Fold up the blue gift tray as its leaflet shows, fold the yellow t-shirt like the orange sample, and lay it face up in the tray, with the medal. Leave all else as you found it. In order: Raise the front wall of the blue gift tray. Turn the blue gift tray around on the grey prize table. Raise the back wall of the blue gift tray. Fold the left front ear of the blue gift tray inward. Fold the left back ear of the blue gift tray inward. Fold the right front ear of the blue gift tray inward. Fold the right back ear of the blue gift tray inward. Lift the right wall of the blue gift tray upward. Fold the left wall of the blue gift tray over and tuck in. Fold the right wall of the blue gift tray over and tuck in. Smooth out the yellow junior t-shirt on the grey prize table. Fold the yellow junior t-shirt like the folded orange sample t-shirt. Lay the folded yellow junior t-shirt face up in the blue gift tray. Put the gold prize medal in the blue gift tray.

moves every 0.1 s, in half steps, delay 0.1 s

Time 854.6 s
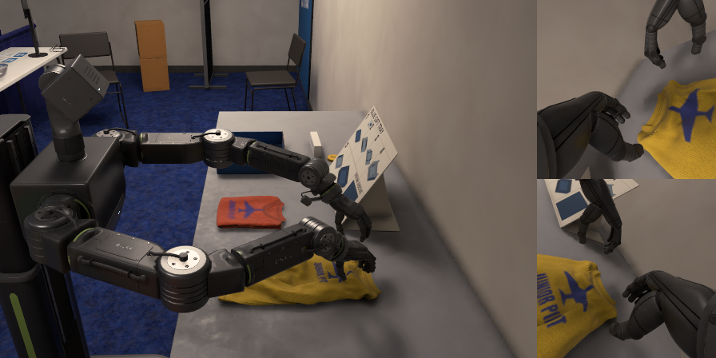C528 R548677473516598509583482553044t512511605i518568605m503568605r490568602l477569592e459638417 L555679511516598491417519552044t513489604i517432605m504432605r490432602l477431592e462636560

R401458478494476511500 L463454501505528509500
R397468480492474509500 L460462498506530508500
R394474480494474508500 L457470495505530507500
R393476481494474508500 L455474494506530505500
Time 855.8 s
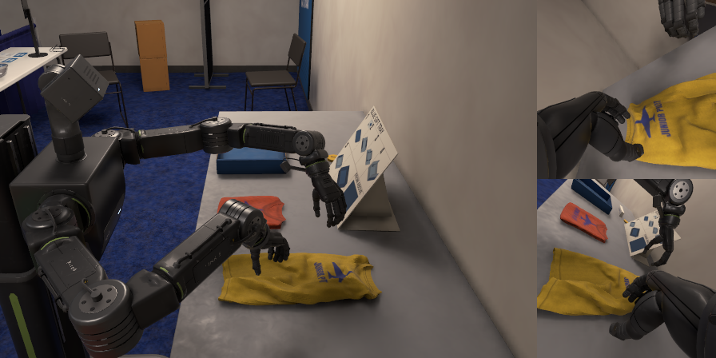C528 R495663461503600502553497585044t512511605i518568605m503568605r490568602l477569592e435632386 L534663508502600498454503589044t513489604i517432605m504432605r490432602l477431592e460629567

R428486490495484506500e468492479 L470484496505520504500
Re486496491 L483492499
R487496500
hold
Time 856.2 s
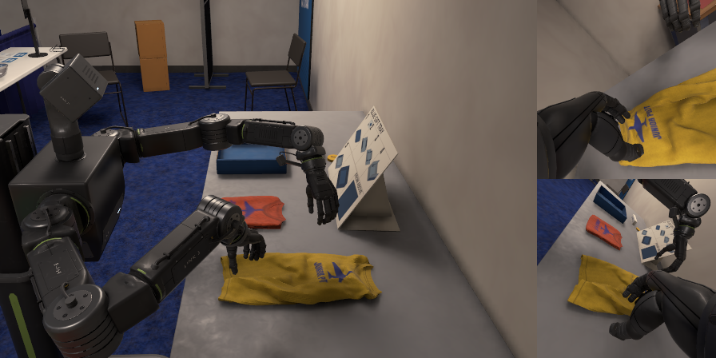C528 R484661459501600500546500589044t512511605i518568605m503568605r490568602l477569592e428630381 L530661507500600500464500593044t513489604i517432605m504432605r490432602l477431592e460626567

hold
R497498503500498500500
L495498503 B500500499
R496498505 L495498506500498500500 B501500498
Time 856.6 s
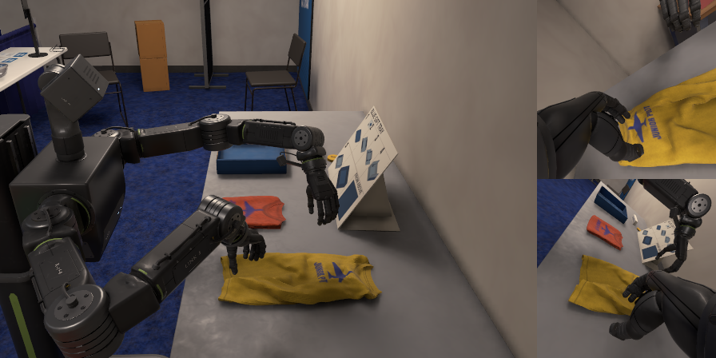C528 R484661459500600500545500589044t512511605i518568605m503568605r490568602l477569592e428630381 L530661507499600500464500593044t513489604i517432605m504432605r490432602l477431592e460626567

R498500506500498500500 L495498509 B501501497
R498500509 L495498512500498500500 B501502495
R500498510500496500500 L493498515500498500500 B502502493
R498498512 L490498518500496500500 B502502492
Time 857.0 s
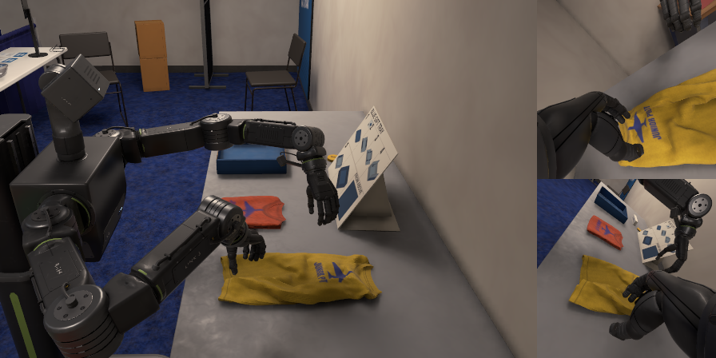C528 R484661459500600500545500589044t512511605i518568605m503568605r490568602l477569592e428630382 L530661507499600500464499593044t513489604i517432605m504432605r490432602l477431592e461626568

R498498512500496500500 L492500519500496500500 B502502491
R498500514500496500500 L489500522500494500500 B503503490
R497498516500494500500 L488498527500494500500 B504503488
R500498518500494500500 L487500528500494500500 B504504487
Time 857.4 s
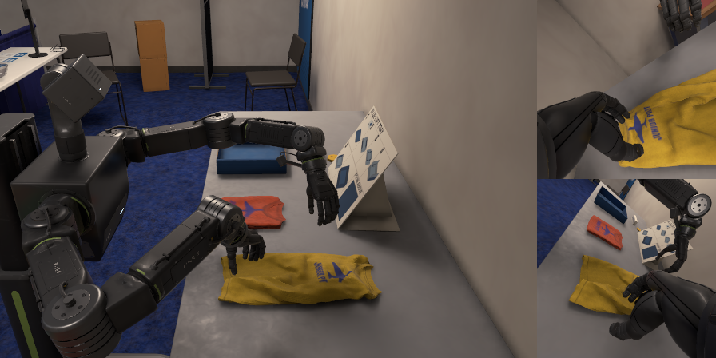C528 R484661459500600500546500589044t512511605i518568605m503568605r490568602l477569592e427630382 L530661507500600501464499593044t513489604i517432605m504432605r490432602l477431592e463626570

R499498520500492500500 L487500531500494500500 B504504486
R498498522500492500500 L485498534500492500500 B504504485
R496498523500492500500 L483498536500492500500 B504504483
R499500523500492500500 L483498536500492500500 B505505482
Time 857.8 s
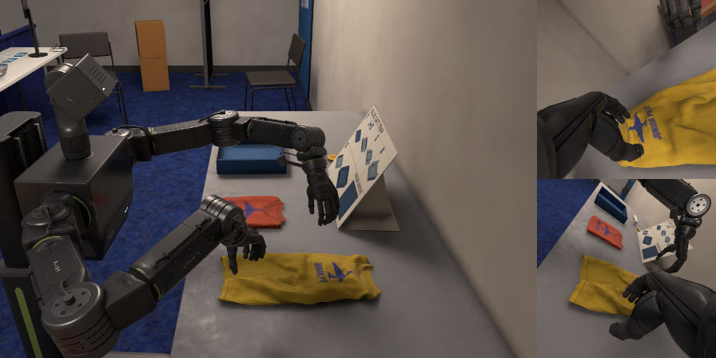C528 R484661459499600500546500589044t512511605i518568605m503568605r490568602l477569592e426630383 L530661507500600501464499593044t513489604i517432605m504432605r490432602l477431592e467626576

R498500524500490500500 L482498540499492502500 B505505481
R500500526500490500500 L483500543499490502500 B506505481
R498498527500490500500 L481500544500490500500 B506506480
R500498528500490500500 L481498544500490500500 B506506479
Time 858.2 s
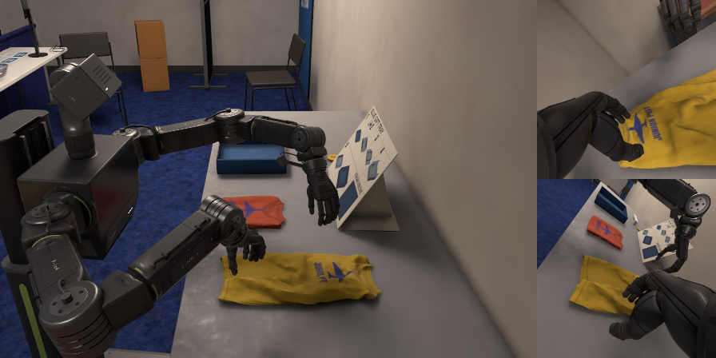C528 R484661459499600500545500589044t512511605i518568605m503568605r490568602l477569592e425631384 L530661507500600500464500593044t513489604i517432605m504432605r490432602l477431592e470627579

R499498530498490499500 L480498546500490500500e480492546 B506506478
R499498530500490497500e521496512 L479498547500488500500 B506506477
R499498530501488498500e521496512 L479498547500488500500 B506506476
R497498532500488500500e524494515 L478498549499488502500 B507506476
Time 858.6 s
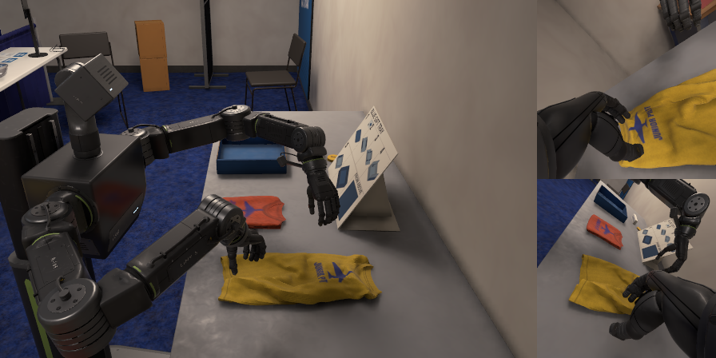C528 R484661459500600499546500589044t512511605i518568605m503568605r490568602l477569592e424631385 L530661507500600500464500593044t513489604i517432605m504432605r490432602l477431592e474625584

R497500532500488500500e526496516 L478500552502488501500 B507507476
R500500531500488500500 L479500550502488501500 B507507475
R499498533500488500500 L478498552500488500500 B507507475
R499498533500488500500 L478498552500488500500 B507507475
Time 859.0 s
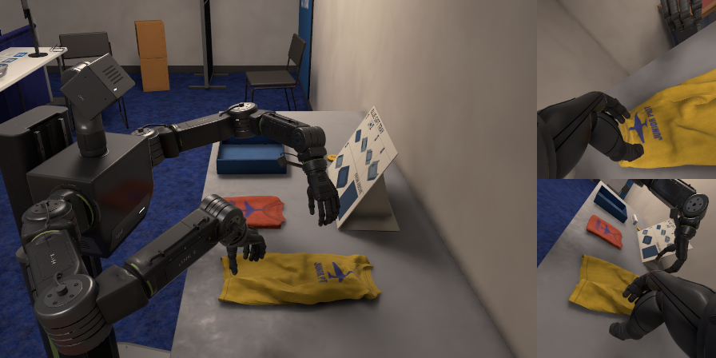C528 R484661459500600500546501589044t512511605i518568605m503568605r490568602l477569592e422629386 L530661507500600500464500593044t513489604i517432605m504432605r490432602l477431592e479625588

R499498533500488500500 L478498552499488502500 B507507475
R499500533500488500500 L478498552500488503500 B507506475
R500500531500488500500 L478498552502488501500 B507506475
R499500530500488500500 L476498550500488500500 B507507475
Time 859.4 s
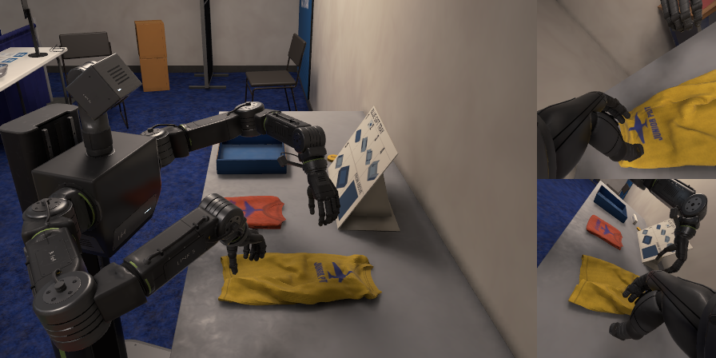C528 R484661459500600499546501589044t512511605i518568605m503568605r490568602l477569592e421629388 L531661507499600500464500593044t513489604i517432605m504432605r490432602l477431592e485625592

R499498530501488498500 L476498550500488500500 B507507475
R499498533501488498500 L478498552500488500500 B507507476
R497498532500488500500 L479498550502488501500 B507506476
R499500530500488500500 L480500549502490501500 B507506476
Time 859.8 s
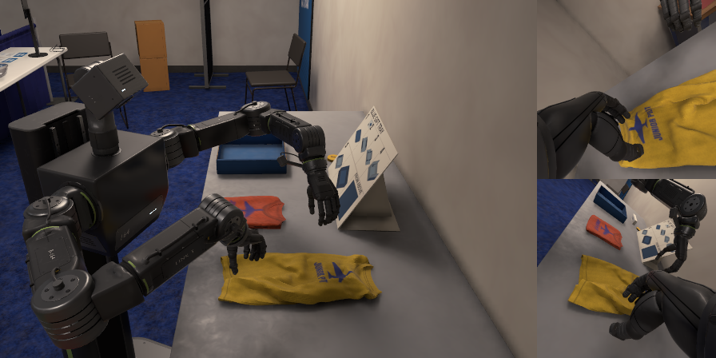C528 R484661459500600500546500589044t512511605i518568605m503568605r490568602l477569592e420630389 L530661507500600500464500593044t513489604i517432605m504432605r490432602l477431592e490626595

R498500527500488500500 L479500547502490501500 B506506477
R498500527500488500500 L479498545500490500500 B506506478
R497498529500490500500 L479498545500488500500 B506506478
R498498527501490498500 L480498543500490500500 B506506479
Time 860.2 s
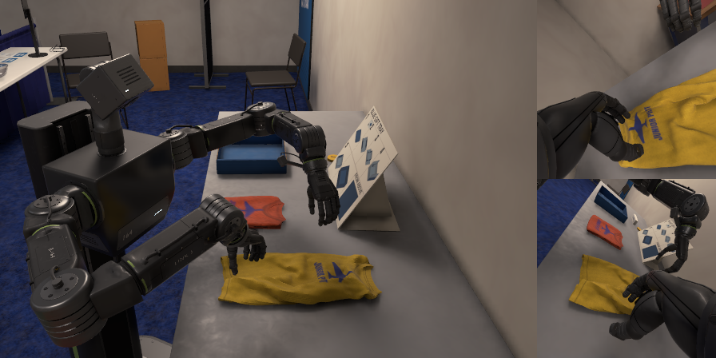C528 R484661459500600499546501589044t512511605i518568605m503568605r490568602l477569592e419630390 L530661507500600500464500593044t513489604i517432605m504432605r490432602l477431592e494627597

R500498526501490498500 L481500542500490500500 B506505480
R498498524500490500500 L482498540500492500500 B505505481
R498500522500490500500 L483498536502492501500 B505505482
R498500522500492500500 L483498536502492501500 B505505483
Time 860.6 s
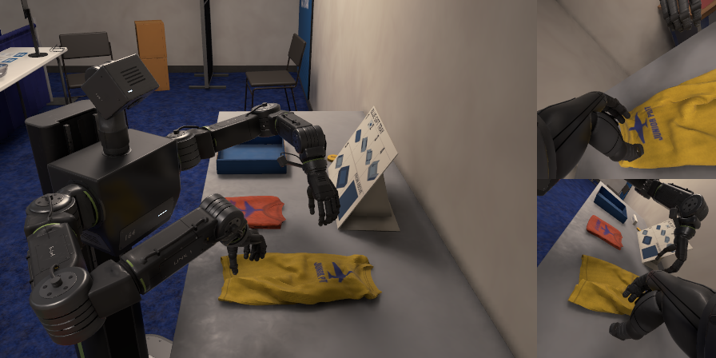C528 R484661459500600500546500589044t512511605i518568605m503568605r490568602l477569592e418630392 L530661507500600500464500593044t513489604i517432605m504432605r490432602l477431592e497628598

R499500520500492500500 L485498534500492500500 B505504484
R499500520500492500500e516496508 L486500530500492500500 B504504485
R496498517e511492506 L485498527500494500500 B503504487
R497498516500494500500 L487498525500494500500 B503503488
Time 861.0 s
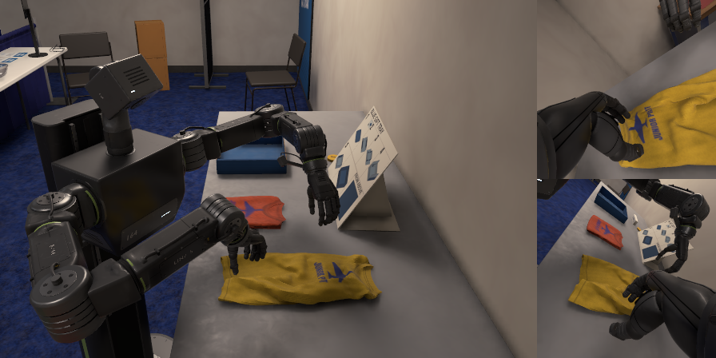C528 R484661459499600500545501589044t512511605i518568605m503568605r490568602l477569592e418630393 L531661507500600500464500593044t513489604i517432605m504432605r490432602l477431592e500629599

R497498516 L488498524500494500500 B503503489
R498498512500494500500 L492498519 B503503490
R498500509 L492498516502496501500 B502502492
R498500509501496498500 L493498515 B502502494
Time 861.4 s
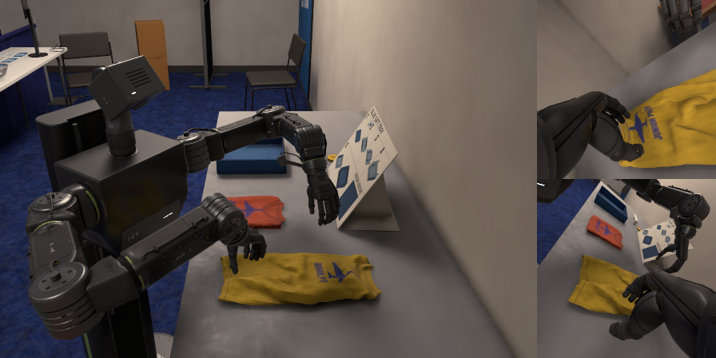C528 R484661459499600499545501589044t512511605i518568605m503568605r490568602l477569592e417629393 L531661507500600500464500593044t513489604i517432605m504432605r490432602l477431592e502631600

L491498511500496500500 B502502495
R498498506 L494500508 B501501496
R499498504500498500500 L495500506 B501500497
hold
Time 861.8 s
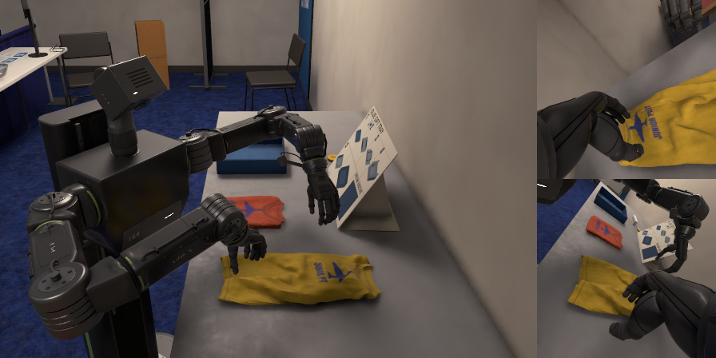C528 R484661459500600500545500589044t512511605i518568605m503568605r490568602l477569592e417629394 L530661508499600500463500593044t513489604i517432605m504432605r490432602l477431592e503631600

hold
hold
hold
R491510524500492500500 L514510502500504500500
R484520544500482500500 L530520501500508500500
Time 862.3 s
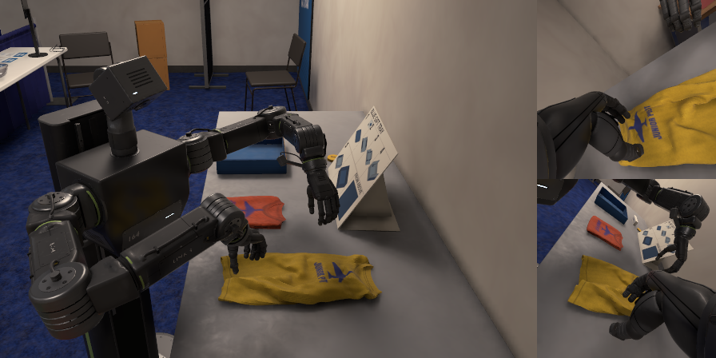C528 R484661459500600500545500589044t512511605i518568605m503568605r490568602l477569592e418629394 L530661508500600500464500593044t513489604i517432605m504432605r490432602l477431592e503631600

R479530563500476500500 L543528505500510500500
R478532567500474500500 L546530504498512499500
R478532567500476500500 L546530504500512497500
R478532567500474500500 L544530503500512497500
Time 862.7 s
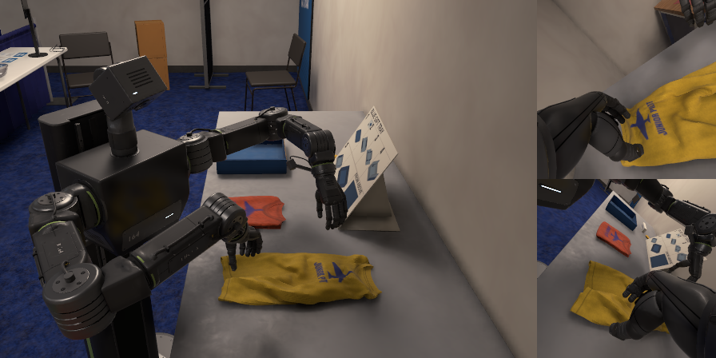C528 R481666470500600500532501595044t512511605i518568605m503568605r490568602l477569592e424632397 L538666508499600500470500595044t513489604i517432605m504432605r490432602l477431592e504632599

R478530567501474498500 L546530504501510498500
R478530567501474498500e541516526 L546530504500510500500
R478530567501476498500e540516530 L546530504501510498500
R479530563500476500500e540510530 L541528503500512497500
